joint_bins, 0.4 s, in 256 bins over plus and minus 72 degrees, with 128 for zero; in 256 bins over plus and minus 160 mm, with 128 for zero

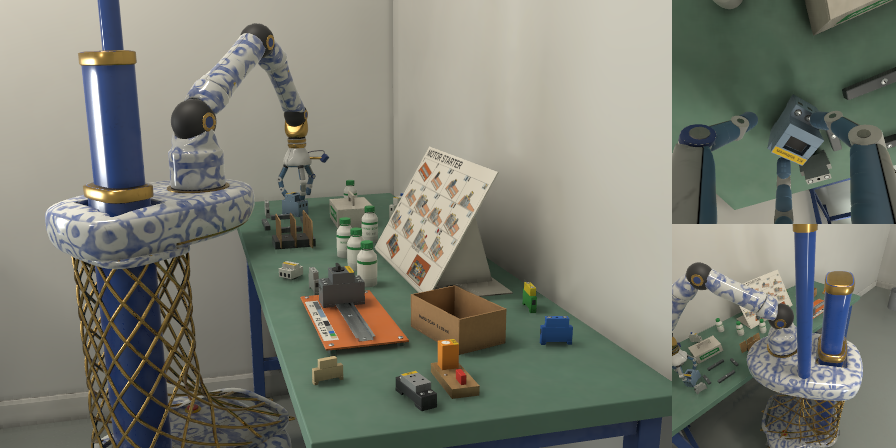R joints -12 49 8 92 -9 40 -158, 548 149 68, 0 0 -100, -100 -3 0, 68, tips 0 -42 147, 36 21 147, -37 21 147. Torso joints 548. Base. Camera -998 -1524 516, 70 68 -24, 69 -72 -2

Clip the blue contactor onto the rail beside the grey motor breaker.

128 128 128 128 128 128 128 100 128 127 128 121 124 128 135 124 128 128 128 128 128
